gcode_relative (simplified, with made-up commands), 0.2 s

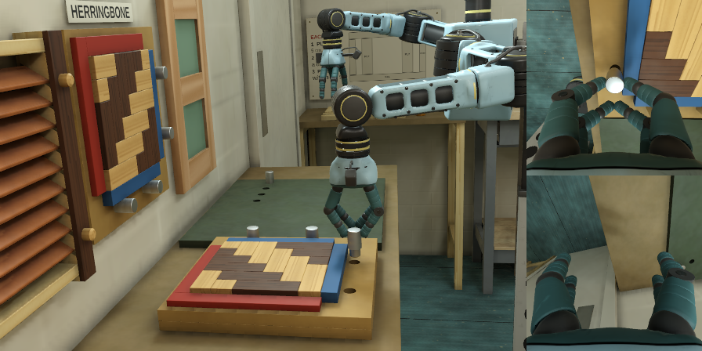R 493 -195 249, 0 0 -100, 0 100 0, 112, tips 19 -66 131, 19 66 131, -19 66 131, -19 -66 131. L 204 615 99, 0 0 -100, 98 22 0, 20, tips 18 18 131, 19 -17 131, -19 -7 127, -19 8 127. Base. Camera -84 1612 462, 41 -88 -24, -91 -41 -7

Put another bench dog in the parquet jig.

T2 G91 G1 X1.0 Y0.9 Z-7.1 A0.0 B0.0 C0.0 S4.7
